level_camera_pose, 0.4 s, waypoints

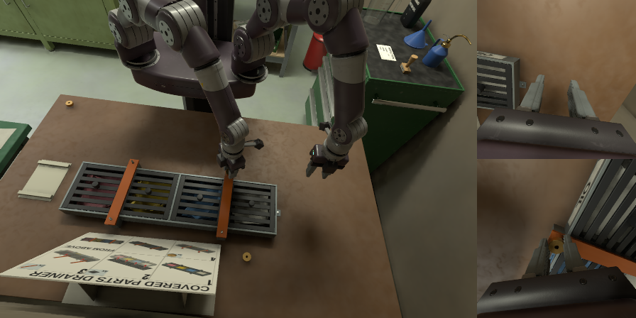R 31 736 408, 0 100 -1, 47 -1 -88, 27. L 310 666 376, 0 100 0, 100 0 -9, 42. Base. Camera 812, 7 85 53, 100 -8 0
R508684352500600499547499412027 L578667344500600500600500491042 B500500500

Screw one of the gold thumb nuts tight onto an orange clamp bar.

R507685352500600500486500401017 L577667344500600500600500491042
